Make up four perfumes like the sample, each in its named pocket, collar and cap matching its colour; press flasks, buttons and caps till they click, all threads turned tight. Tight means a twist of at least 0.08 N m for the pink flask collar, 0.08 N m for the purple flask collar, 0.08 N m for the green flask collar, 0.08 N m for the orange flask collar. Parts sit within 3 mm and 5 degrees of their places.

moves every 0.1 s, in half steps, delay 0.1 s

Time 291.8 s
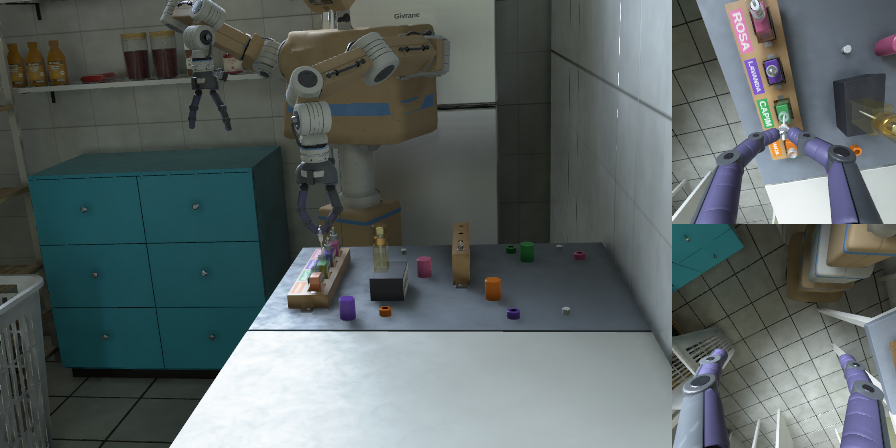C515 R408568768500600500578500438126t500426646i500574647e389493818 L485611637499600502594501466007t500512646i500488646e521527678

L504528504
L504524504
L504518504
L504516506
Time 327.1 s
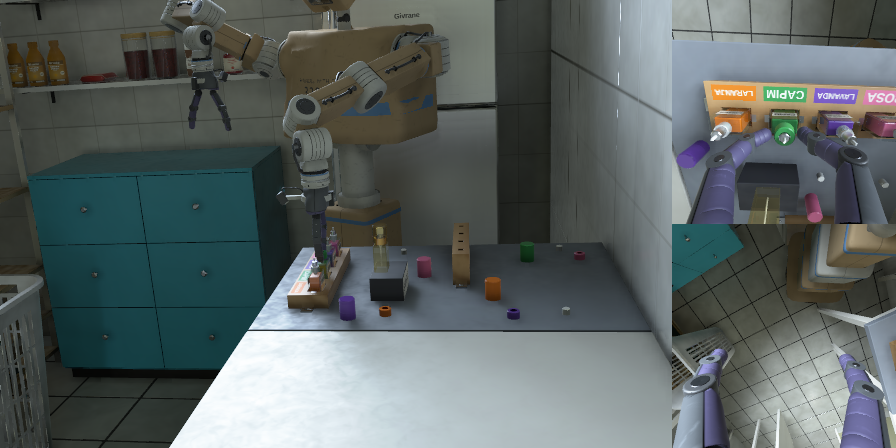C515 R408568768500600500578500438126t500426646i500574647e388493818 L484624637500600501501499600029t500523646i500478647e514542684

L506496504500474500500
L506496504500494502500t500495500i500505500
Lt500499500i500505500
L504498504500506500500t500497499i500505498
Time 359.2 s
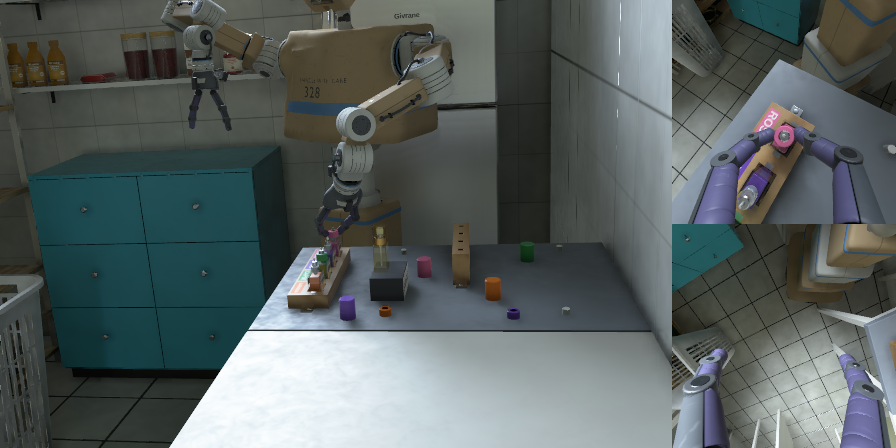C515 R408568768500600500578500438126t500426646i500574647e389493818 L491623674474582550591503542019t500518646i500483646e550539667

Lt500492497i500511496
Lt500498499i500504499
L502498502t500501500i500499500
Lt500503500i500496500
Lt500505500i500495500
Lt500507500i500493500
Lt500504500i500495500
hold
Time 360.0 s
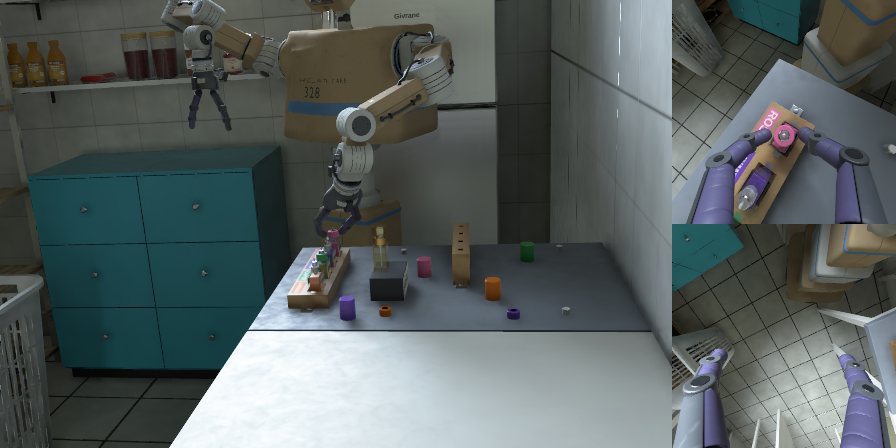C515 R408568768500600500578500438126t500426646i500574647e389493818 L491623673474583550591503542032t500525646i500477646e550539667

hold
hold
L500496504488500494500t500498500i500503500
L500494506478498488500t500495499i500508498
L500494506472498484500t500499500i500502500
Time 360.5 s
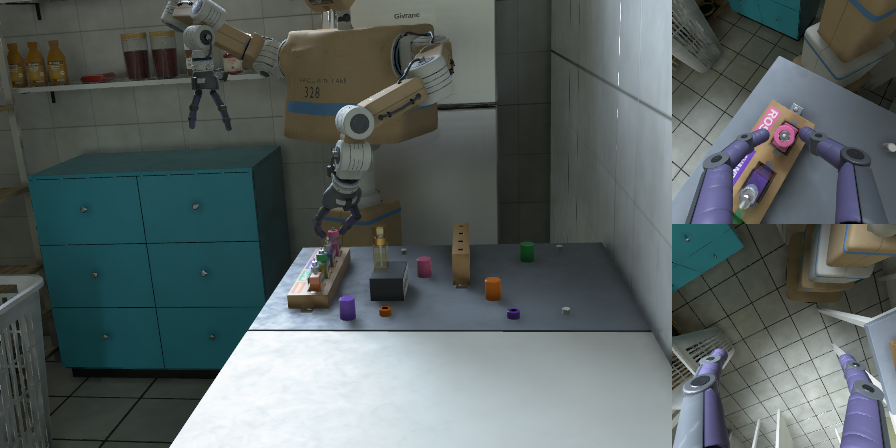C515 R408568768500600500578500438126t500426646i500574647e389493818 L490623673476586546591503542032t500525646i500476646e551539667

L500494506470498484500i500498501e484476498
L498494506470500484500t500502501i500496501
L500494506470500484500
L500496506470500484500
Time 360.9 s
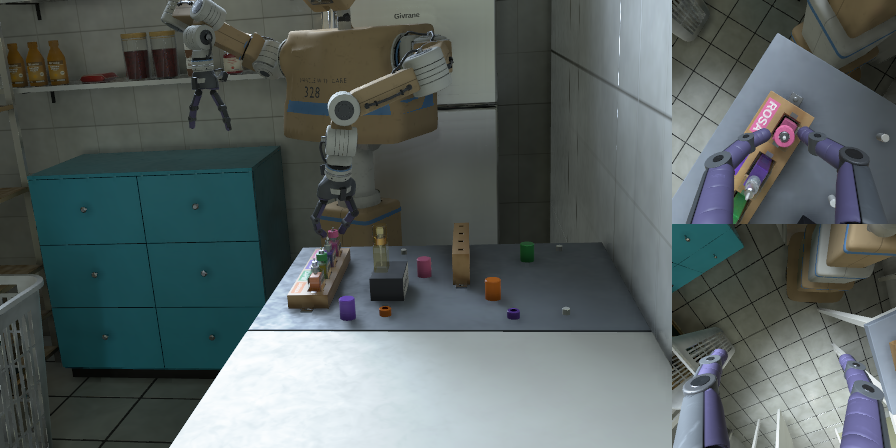C515 R408568768500600500578500438126t500426646i500574647e389493818 L491623674486595526591501542031t500524646i500477647e549534667

L500496504470498484500
L500496506470498484500
L500496506472498486500t500499500i500501500
L500498504482486490500t500495499i500506499
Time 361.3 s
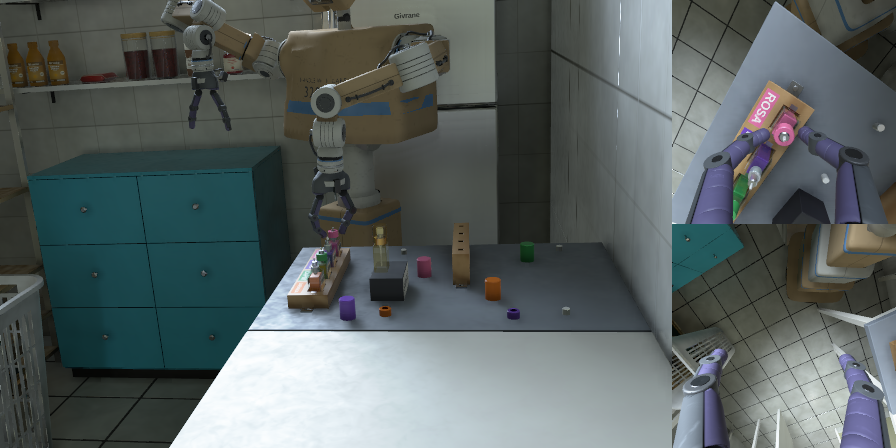C515 R408568768500600500578500438126t500426646i500574647e389493818 L490623674497600505590500543032t500524646i500476646e542531668

L502500502494470496500t500499500i500501500e480492504
L504500500500438500500e492494500
L504498500500414500500
L502498502500426500500
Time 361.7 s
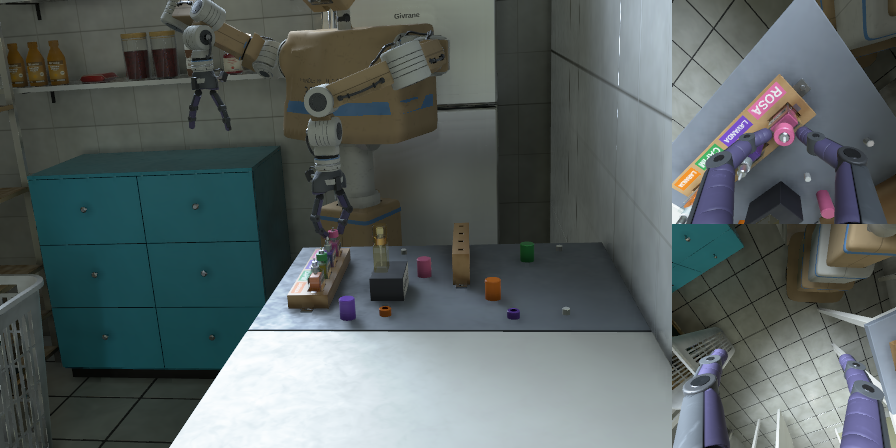C515 R408568768500600500578500438126t500426646i500574647e389493818 L491623674500600500572500570028t500523646i500478646e538530669

L502498502500452500500t500495500i500504500
L502498502500478500500
L502498502500494500500t500495500i500504500
L502498502500502500500i500504500
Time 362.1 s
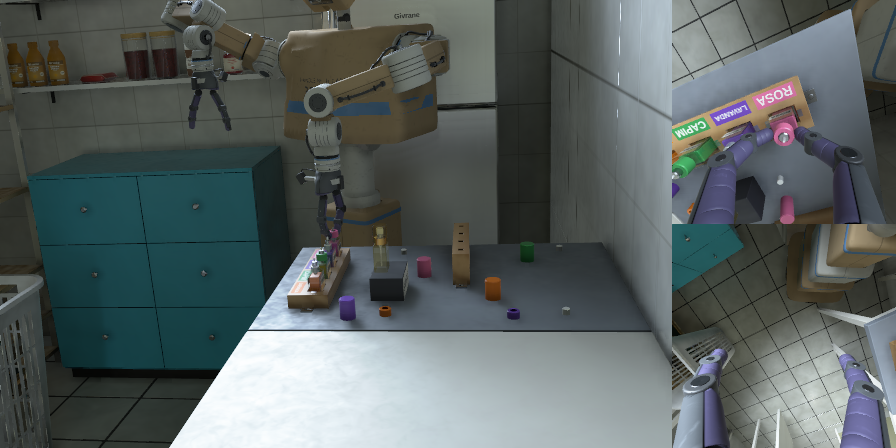C515 R408568768500600500578500438126t500426646i500574647e389493818 L491623674500600500547500588022t500519646i500480646e539532669

L502496500500506500500t500497499i500504499
L502496500500518500500t500492497i500511496
L502498502500534500500t500487495i500517493e494492502
L502498502500566502500t500486494i500518492
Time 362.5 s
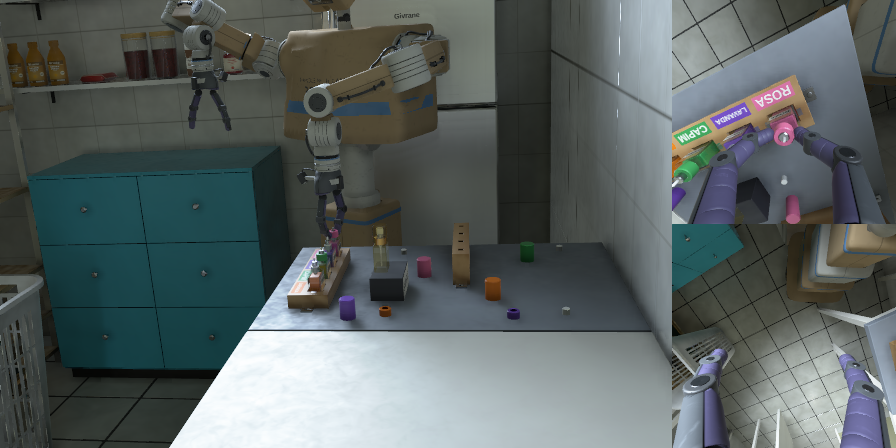C515 R408568768500600500578500438126t500426646i500574647e389493818 L491623674500600500556500583020t500518646i500482646e539532669

L502496502500594502500i500518493
L502496500500610500500e490480502
L502496500500614500500
L500496502500614500500
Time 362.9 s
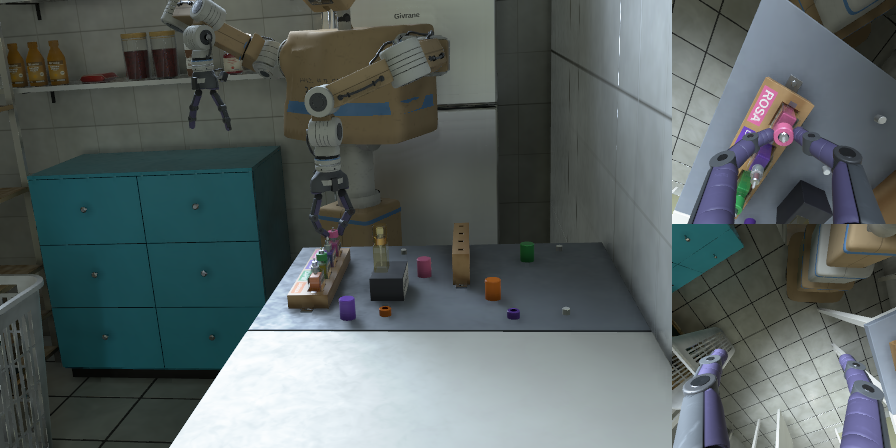C515 R408568768500600500578500438126t500426646i500574647e389493818 L491623674500600500595500530018t500517646i500482646e538529669

L500496502500616500500e486478506
L500496502500612500500
L500496502500612500500
L502496502500614500500
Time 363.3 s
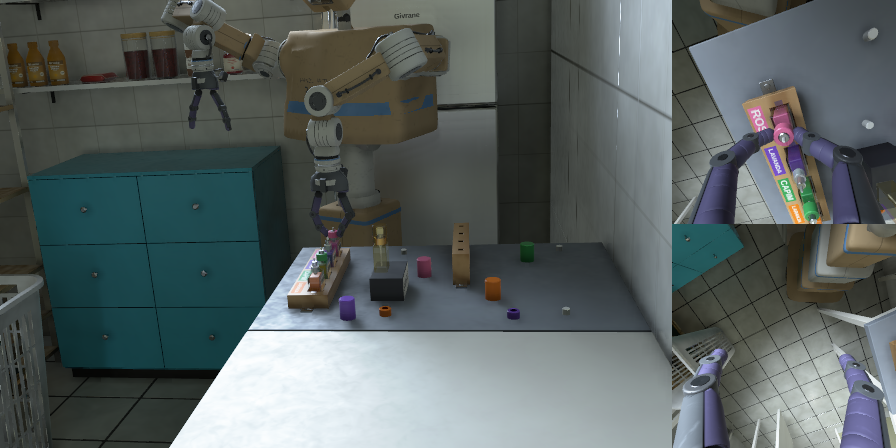C515 R408568768500600500578500438126t500426646i500574647e389493818 L491623674500600500586500450018t500517646i500483646e536524670

L502496502500614500500e486476508
L500496502500614500500e492488504
L500496502500614500500
L502496502500612502500e500502500
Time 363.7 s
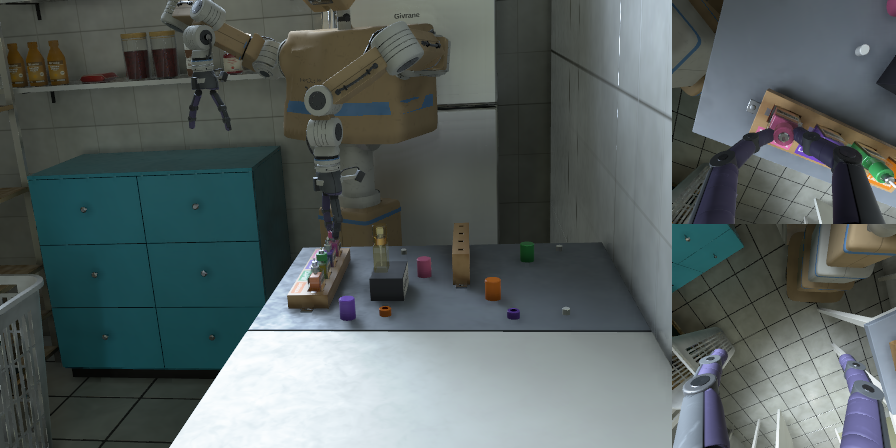C515 R408568768500600500578500438126t500426646i500574647e389493818 L491623674500600500521500402018t500517646i500483646e534521671

L502496502500614502500
L502498502500614500500e498504500
L500496502500614500500
L502496502500614500500e498504500
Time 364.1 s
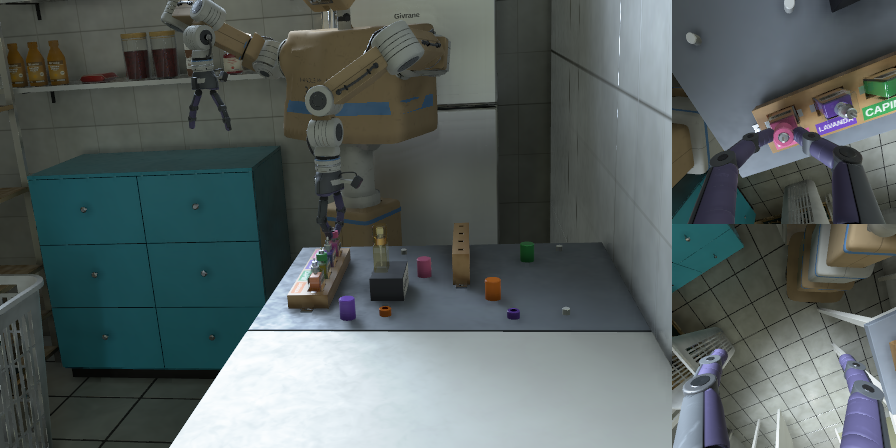C515 R408568768500600500578500438126t500426646i500574647e389493818 L491624674500600500443500418018t500517646i500483646e534520671

L502496502498616500500
L502498502498614500500e498504500
L502496504500616500500
L502496502500616500500e500502500
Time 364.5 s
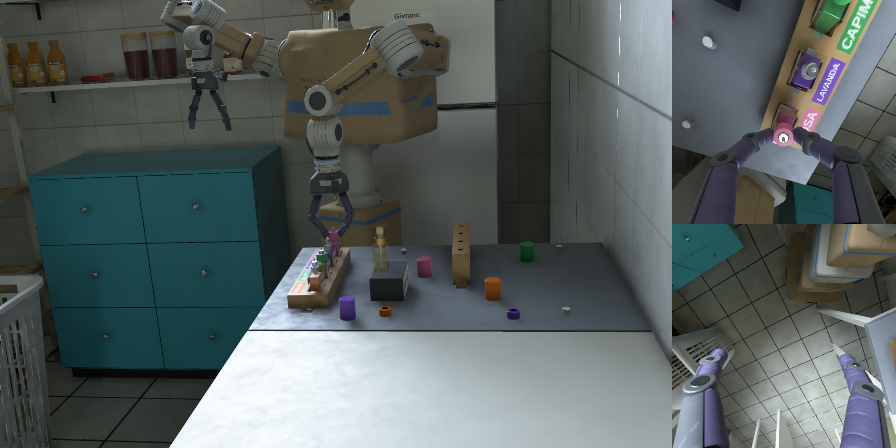C515 R408568768500600500578500438126t500426646i500574647e389492818 L490624674500600500401500487018t500517646i500482646e534520671

L502496502500612500500e498506500
L502496502500614500500e498508500
L502498502500616500500
L502498502500614500500e498504500
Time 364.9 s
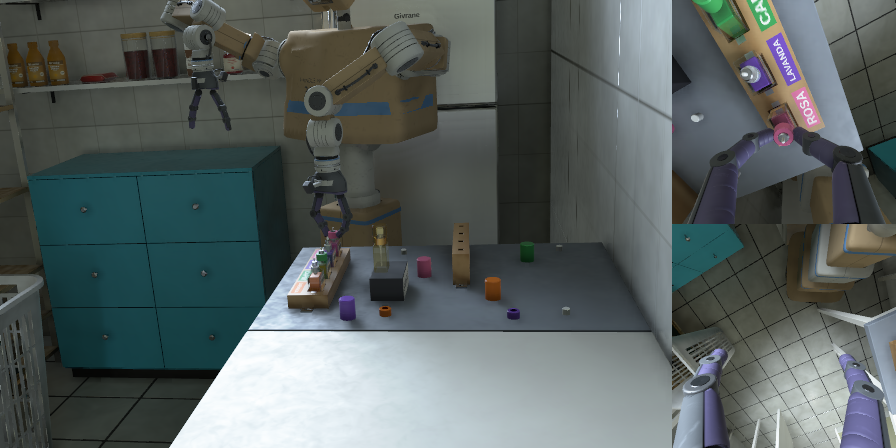C515 R408568768500600500578500438126t500426646i500574647e389492818 L490624674500600500423500564018t500517646i500482646e534521671

L502496502500614500500
L502496502500614500500
L502496502500610500500
L502496502500582500500
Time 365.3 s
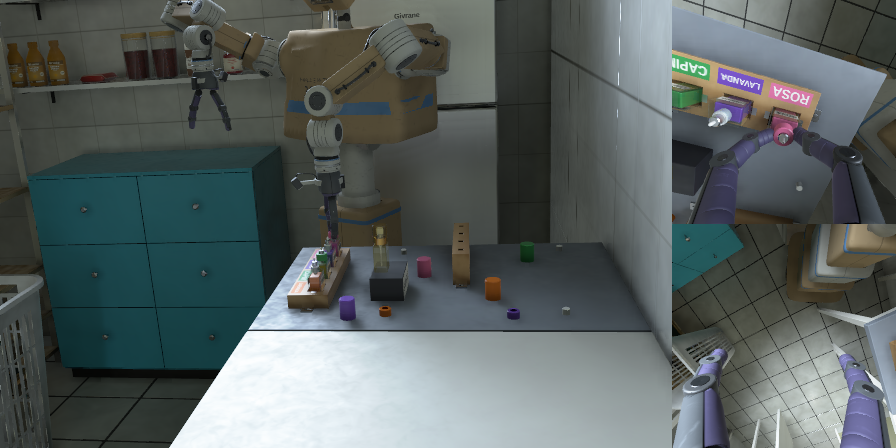C515 R408568768500600500578500438126t500426646i500574647e389492818 L490624674500600500495500600018t500517646i500482646e533519672

L502496500500550500500
L502496500500524500500
hold
hold
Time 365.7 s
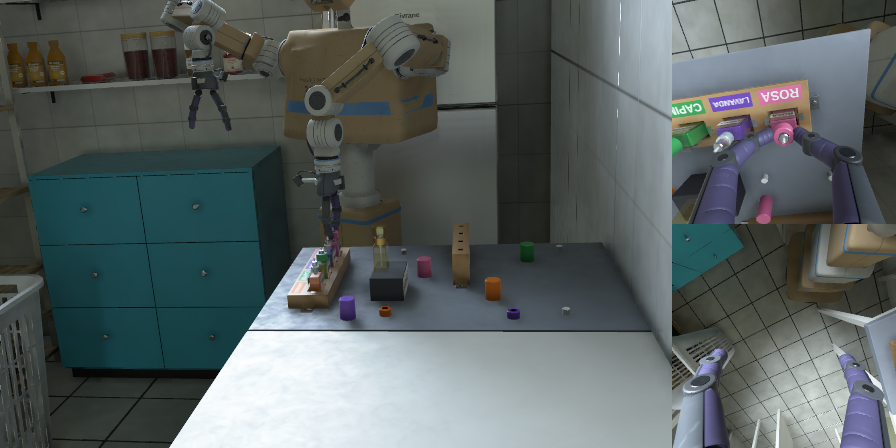C515 R408568768500600500578500438126t500426646i500574647e389492818 L491624674500600500528500596018t500517646i500482646e532517673

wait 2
Lt500493498i500509497
L502496502500494500500t500499500i500501500
L502496502500482500500t500502500i500498500
L502498502500464500500t500504500i500496500
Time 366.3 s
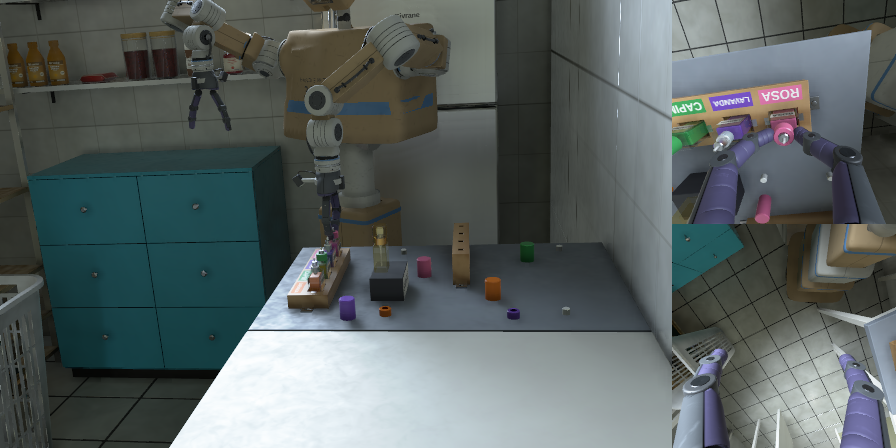C515 R408568768500600500578500438126t500426646i500574647e389492818 L491624674500600500524500597020t500518646i500481646e532517673

L502498500500432502500
L502498500500404502500
L502498502500388500500t500501500
L504498502500384500500t500501500
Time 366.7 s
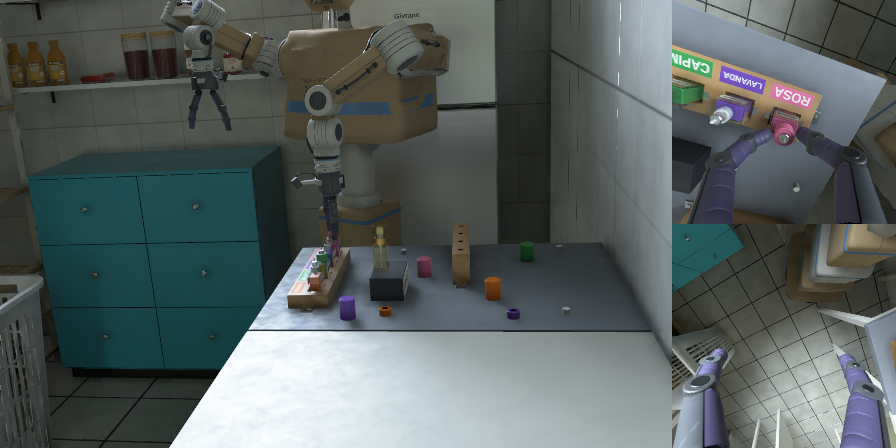C515 R408568768500600500578500438126t500426646i500574647e389492818 L490624674500600500471500596027t500522646i500478646e534520671

L502498502500384500500t500501500i500499500
L502498502500384500500e502516498
L502498502500384500500
L502496502500384500500
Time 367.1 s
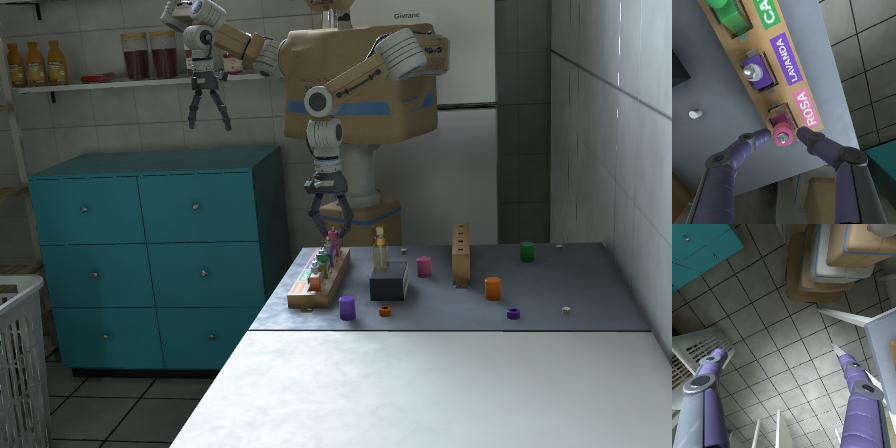C515 R408568768500600500578500438126t500426646i500574647e389492818 L490624674500600500409500542029t500523646i500477646e536524670

L502498502500386500500
L502498502500386500500
L502498502500384500500
L502498502500384500500
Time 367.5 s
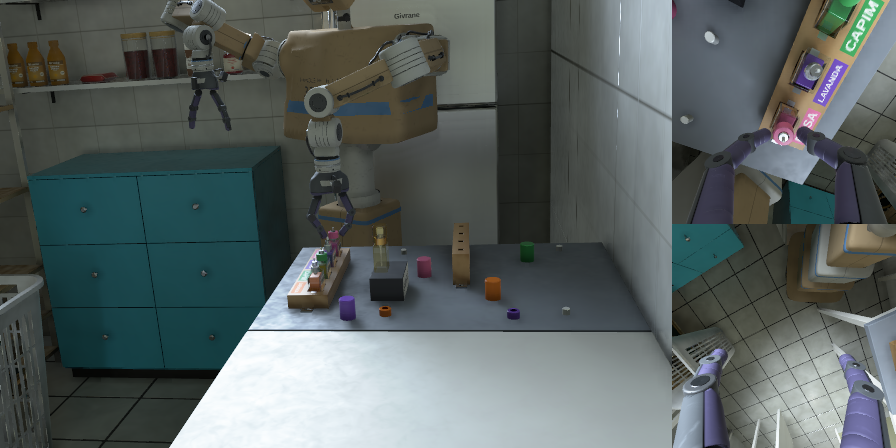C515 R408568768500600500578500438126t500426646i500574647e389493818 L490624674500600500408500461029t500523646i500477646e538528669

L502498500500386500500e496502500
L502498500500386500500
L502496502500386500500e494496500
L502498502500386500500
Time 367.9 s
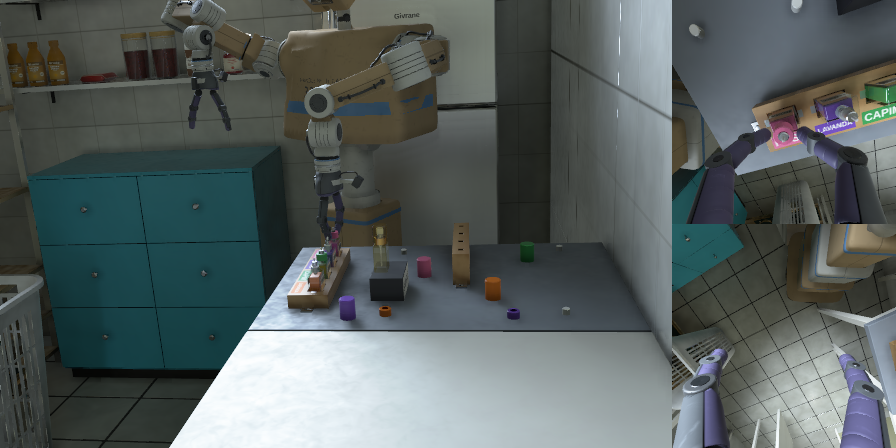C515 R408568768500600500578500438126t500426646i500574647e389493818 L490624674500600500468500405029t500523646i500477646e538530669

L502498502500386500500e494502500
L504498502500384500500e494496500
L502496502500386500500
L502496502500386500500e496496502
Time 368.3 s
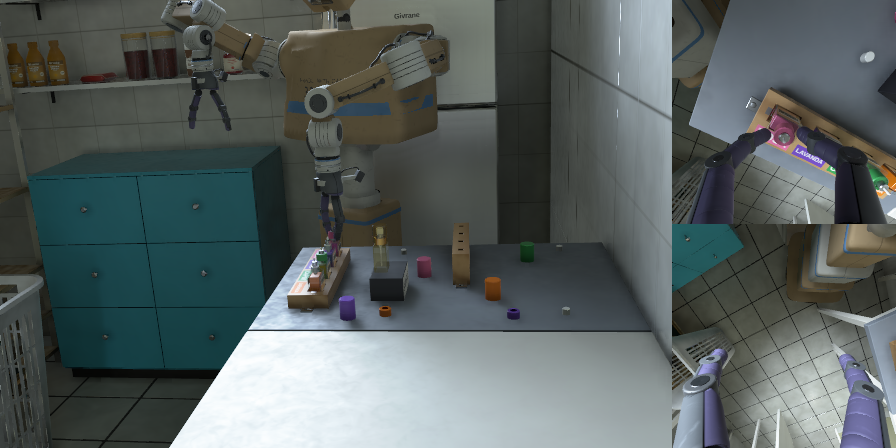C515 R408568768500600500578500438126t500426646i500574647e389493818 L491624674500600500548500412029t500523646i500477646e538530669

L502498500500386500500
L502498500500384500500e496498502
L502498502500386500500
L502498502500386500500e496498502
